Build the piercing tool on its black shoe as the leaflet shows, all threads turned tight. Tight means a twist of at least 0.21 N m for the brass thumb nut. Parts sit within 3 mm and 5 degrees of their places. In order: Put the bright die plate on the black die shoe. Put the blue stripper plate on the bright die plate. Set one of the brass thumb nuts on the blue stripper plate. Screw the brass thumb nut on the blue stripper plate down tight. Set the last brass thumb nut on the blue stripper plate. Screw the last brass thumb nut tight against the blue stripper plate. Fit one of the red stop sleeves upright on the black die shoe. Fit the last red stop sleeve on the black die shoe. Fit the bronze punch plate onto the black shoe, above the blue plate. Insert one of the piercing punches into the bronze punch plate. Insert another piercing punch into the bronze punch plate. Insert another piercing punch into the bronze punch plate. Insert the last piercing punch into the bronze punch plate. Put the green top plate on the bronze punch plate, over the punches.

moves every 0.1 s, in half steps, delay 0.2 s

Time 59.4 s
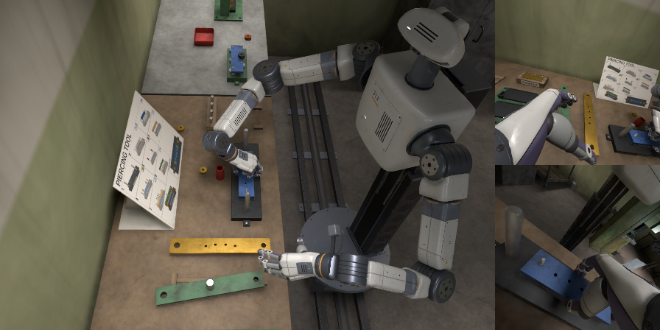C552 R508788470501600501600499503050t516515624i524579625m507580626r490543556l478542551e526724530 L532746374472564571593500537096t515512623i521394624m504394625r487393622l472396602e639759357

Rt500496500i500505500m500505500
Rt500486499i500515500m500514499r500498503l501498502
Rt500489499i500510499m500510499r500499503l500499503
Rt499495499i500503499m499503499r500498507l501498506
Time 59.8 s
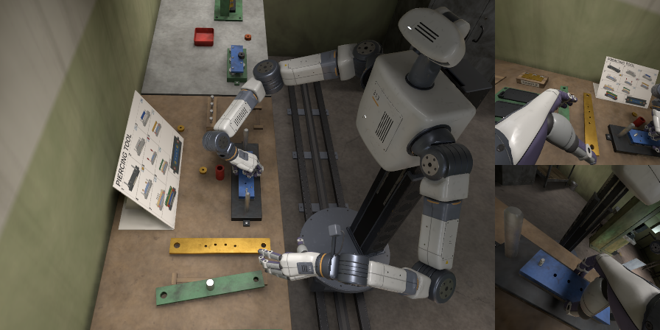C552 R508788469501600501600499503057t516511625i524583626m507583626r490543556l478542551e526724530 L532746374472564571593500537096t515512623i521394624m504394625r487393622l472396602e639759357

R500500500t499501500r500500504
R500492500t499503500r500500504l500500503
R500478500r500500502l500500502
R500452500r500500502l500500502e492474509
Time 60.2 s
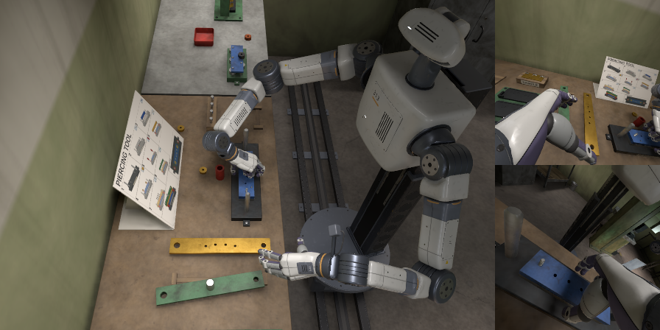C552 R508788470501600501600499503073t515502624i524590625m506590625r490541562l479539557e526724530 L532746374472564571593500537096t515512623i521394624m504394625r487393622l472396602e639759357

R500434500
R500436500r500500501
R502454500r500499501
R500476500
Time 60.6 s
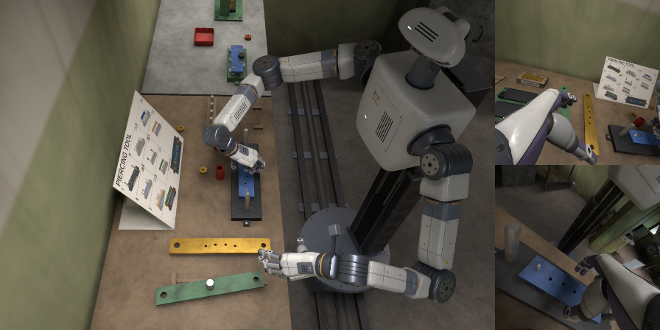C552 R508779469501600501600499503071t515504624i524590625m506589625r490541565l478539559e525720531 L532746374472564571593500537096t515512623i521394624m504394625r487393622l472396602e639759357

Rr500499501
hold
hold
R500500500
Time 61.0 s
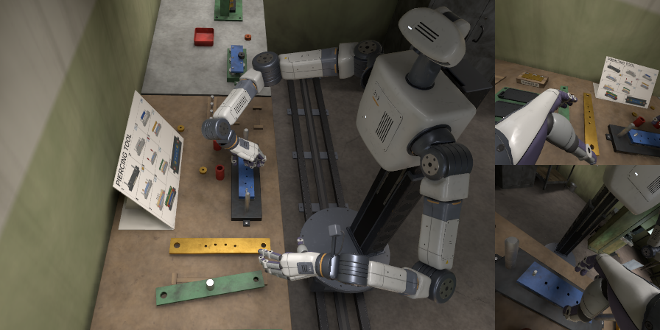C552 R508773470501600501600499503071t515504624i524590625m506589625r490540566l478539559e524718532 L532746374472564571593500537096t515512623i521394624m504394625r487393622l472396602e639759357

hold
hold
R498502500
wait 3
R498500500500504500500t500513500i500486500m500488500
R494500501500508500500
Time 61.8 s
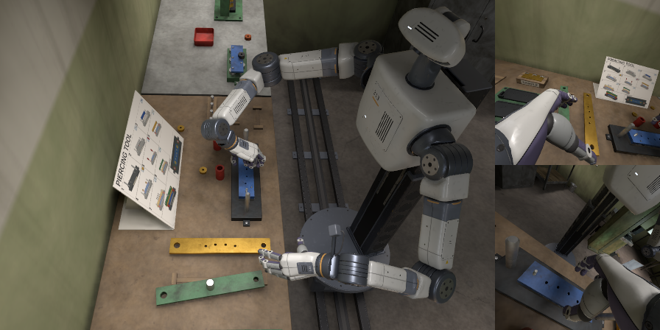C552 R508773470501600501600499503071t515504624i524590625m506589625r490540566l478539559e524718532 L532746374472564571593500537096t515512623i521394624m504394625r487393622l472396602e639759357

R487502503500516500500t500502500i500498500m500496500
R483504505500526500500t501512499i500496500m500496499r500500499l501500499
R478504508500534500500t500503500i500498500m500497500r500501500l501500500
R474502507500538500500t501513499i499491500m500493499r500500499
